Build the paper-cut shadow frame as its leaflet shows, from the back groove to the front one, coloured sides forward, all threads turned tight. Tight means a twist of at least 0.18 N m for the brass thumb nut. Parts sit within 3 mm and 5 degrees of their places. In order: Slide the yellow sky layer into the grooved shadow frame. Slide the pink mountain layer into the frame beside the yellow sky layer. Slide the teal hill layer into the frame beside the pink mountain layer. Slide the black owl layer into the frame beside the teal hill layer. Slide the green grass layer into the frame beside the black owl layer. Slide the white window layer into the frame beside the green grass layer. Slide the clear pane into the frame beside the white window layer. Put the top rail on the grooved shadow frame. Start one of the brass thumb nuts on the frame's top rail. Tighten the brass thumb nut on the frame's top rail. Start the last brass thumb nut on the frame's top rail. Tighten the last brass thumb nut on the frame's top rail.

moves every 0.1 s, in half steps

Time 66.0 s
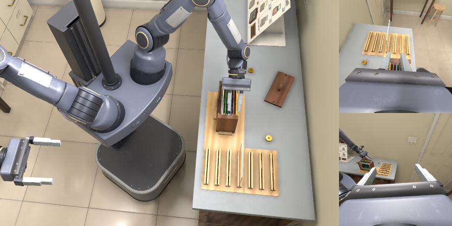C561 R409714333598521501504484401110e349697411 L548795413491560420401500511028e516692472

L535496405497498501500e510524446
L534498410
L526506414
L517514425
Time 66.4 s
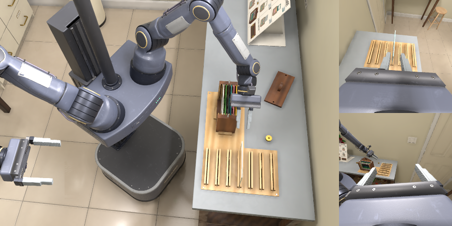C561 R409714333598521501504485401110e349697411 L555795394491559420401499510028e519697461

L506520444498500499500
L502518468
L499510487
hold
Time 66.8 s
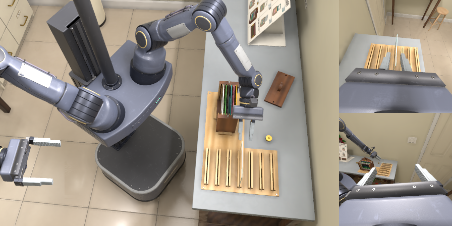C561 R409714333598521501504485401110e349697411 L556799385491559419401500511028e520701455

hold
hold
hold
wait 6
L497512483
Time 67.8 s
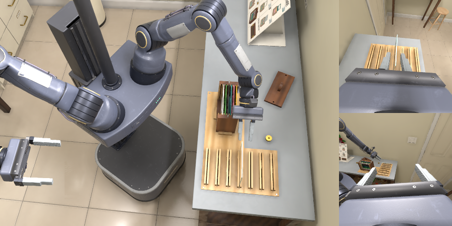C561 R409714333598521501504485401110e349697411 L556799384492558419401500510028e520701455

L494528462
L492538447
L494540445
L494534455
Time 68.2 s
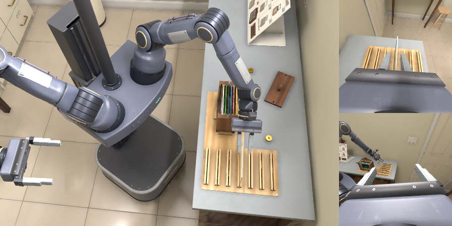C561 R409714333598521501504485401110e349697411 L554806375491559419401500510028e523708449

L495526465
L498512482
hold
hold
L498498503500500500472
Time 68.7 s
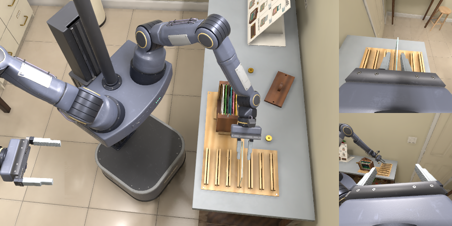C561 R409714333598521501504485401110e349697411 L554810370492558419401500510028e523711445

hold
hold
hold
hold
hold
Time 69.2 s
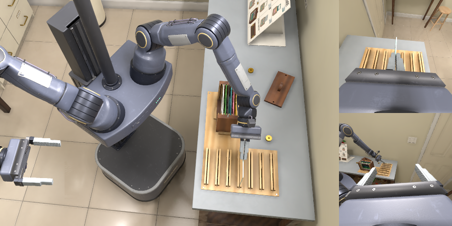C561 R409714333598521501504485401110e349697411 L554810370492559419401500510002e523711445

hold
hold
L501474503e486484500
L501446503
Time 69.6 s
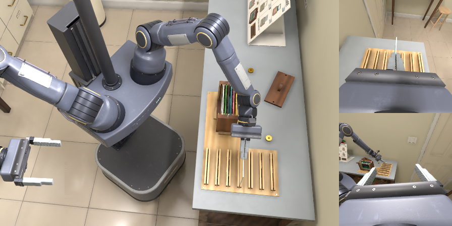C561 R410714333598521501504485401110e349697411 L554806370491559419401500510002e522710445

L499416502
L499400502
L499388502
L499386504e452444528
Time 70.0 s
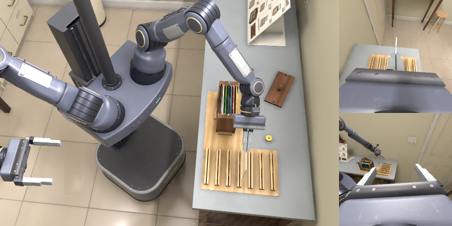C561 R409714333598521501504485401110e349697411 L554785370492559419401500510002e514699451

L495390518e452446535
L490400539e455448549
L482426570
L476456593
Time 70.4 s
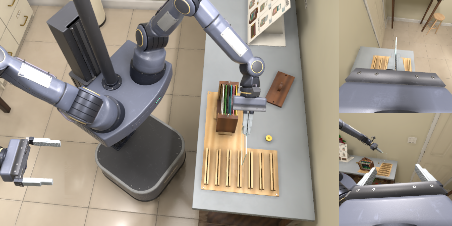C561 R409714333598521501504485401110e349697411 L551768380492559419401500510002e505688461

L472480606
L472494609
L472500609
L472500609
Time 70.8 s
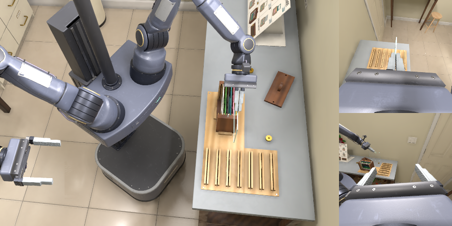C561 R409714333598521501504485401110e349697411 L545766402492558419401500510002e500681478

L470500612
L471500611
L471502611
L473504607
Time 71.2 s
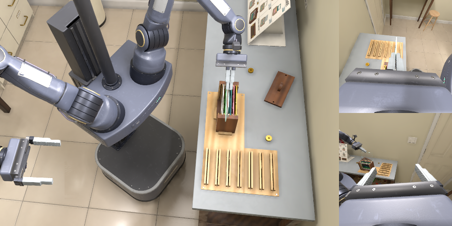C561 R409714333598521501504485401110e349697411 L539766425492558419401500510002e493679495

L479512589
L483524565
L490532537
L497534515
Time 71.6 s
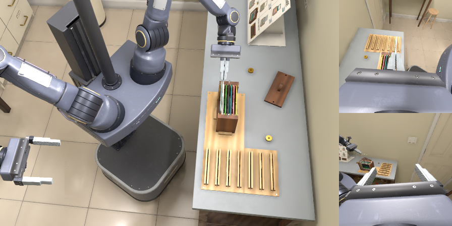C561 R409714333598521501504484401110e349697411 L536771437492558419401500510002e490679501

L501522506
hold
hold
L500500500
hold
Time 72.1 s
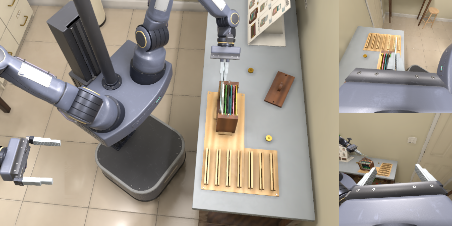C561 R409714333598521501504484401110e349697411 L536773437492559419401500510002e493679498

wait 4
L500500500
hold
hold
hold
L500508500
L499516502
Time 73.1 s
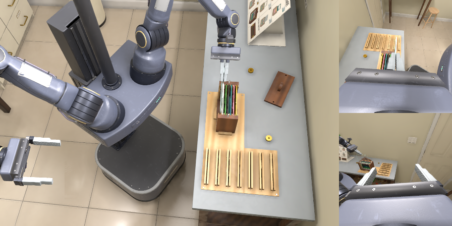C561 R409714333598521501504484401110e349697411 L536774437492559419401500510002e493679498

L499520502
L502520501
L502530501e527506467
L499542502
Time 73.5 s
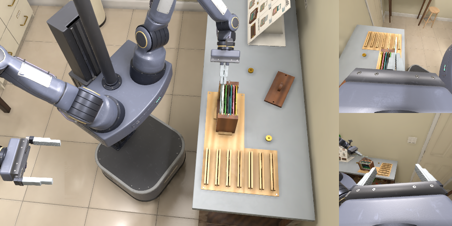C561 R409714333598521501504484401110e349697411 L536779437492558419401500510002e498680493

L500560500
L500576500
L499580502
L499576502
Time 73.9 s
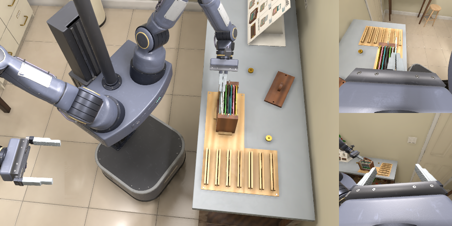C561 R409714333598521501504484401110e349697411 L536794437491558419401500511002e512687483

L501558503
L499540502
L499524502
L499516502500500500526
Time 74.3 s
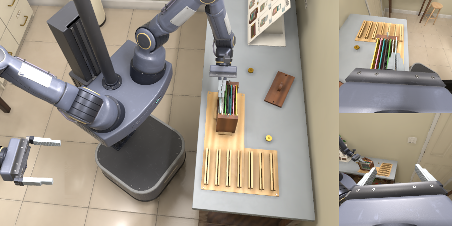C561 R409714333598521501504484401110e349697411 L536803437491558419401500510002e520694479

hold
hold
hold
hold
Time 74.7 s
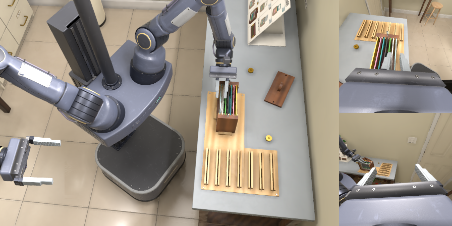C561 R409714333598521501504484401110e349697411 L536804437491558419401500510028e521695478

hold
hold
hold
L502470501501502498512
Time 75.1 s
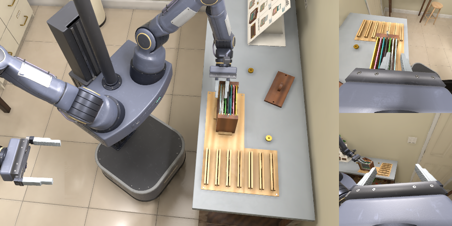C561 R409714333598521501504484401110e349697411 L536804437491558419401500510028e521695478

L503442502504508498500e448458513
L511438505512530496500
L522456510522552496500
L535480516528564490500
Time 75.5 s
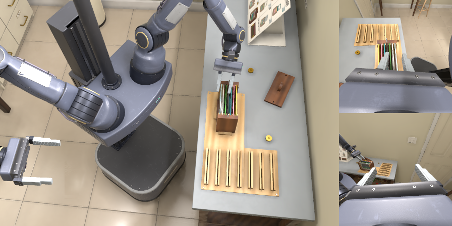C561 R409714333598521501504484401110e349697411 L539793438477566428405501531040e512688479

L537500517528566487500
L537508517527568485500
L538510516525568481500
L538510516521568476500e510522446
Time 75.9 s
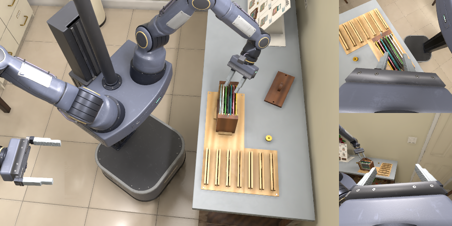C561 R410714333598521501504484401110e349697411 L546794441459579455426500567040e516692469

L539512514518570473500
L542512513515570471500
L543514512510568471500
L543514512506568473500
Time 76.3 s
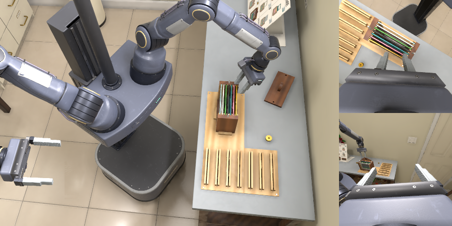C561 R410714333598521501504485401110e349697411 L556797444462592489474500596040e516695460

L545516511503570478500
L548516508500574483500
L545518509499574490500
L545520509501574498500
